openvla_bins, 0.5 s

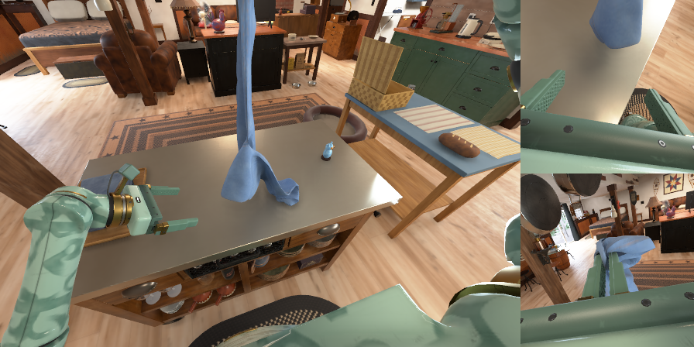R 3 -366 221, -61 -59 53, 79 -43 43, 7. L -200 83 483, 63 7 77, 61 57 -55, 110. Base. Head -17 46. Camera 1497, 0 -70 -72

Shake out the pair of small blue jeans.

128 123 123 134 124 130 18 125 128 128 132 131 124 255 128 128 128 128 128
